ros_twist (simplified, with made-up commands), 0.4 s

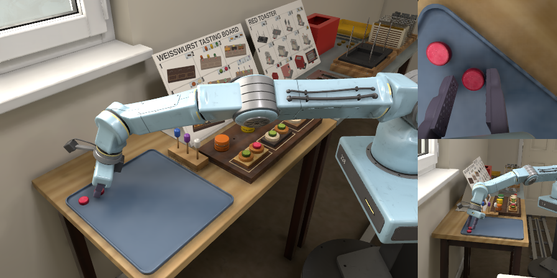R 852 10 25, 37 5 -93, 12 -99 0, 34. Camera 586 703 647, -3 -82 -57, -100 3 0

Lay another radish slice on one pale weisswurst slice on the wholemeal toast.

twist: {linear: {x: 0.001, y: 0.002, z: -0.005}, angular: {x: 0.00, y: 0.00, z: 0.00}}
gripper: {position: 0.034}
